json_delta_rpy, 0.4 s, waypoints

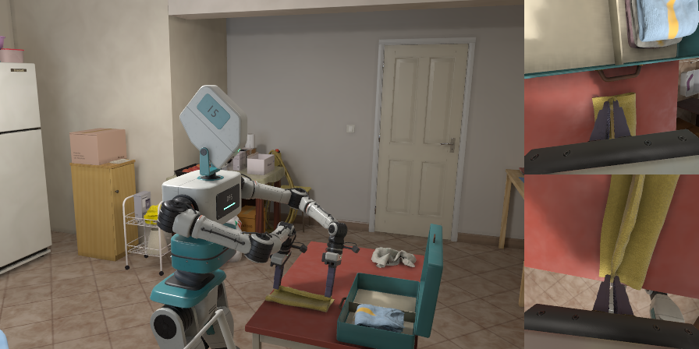R 285 164 45, -16 11 -98, 0 -99 -11, 8. L 503 163 45, -4 -31 -95, 4 -95 31, 9. Base. Camera 880 -1538 895, -36 91 -21, 93 36 0

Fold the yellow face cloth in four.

{"right": {"position": {"x": 0.0, "y": 7.6, "z": -14.9}, "rotation": {"roll": 1.3, "pitch": 0.5, "yaw": -0.4}, "grip": 0.27}, "left": {"position": {"x": 0.0, "y": 9.4, "z": -13.2}, "rotation": {"roll": -1.6, "pitch": -0.1, "yaw": -0.1}, "grip": 0.27}, "base": {"forward": -0.1, "left": 0.0, "turn_left": 0.0}}
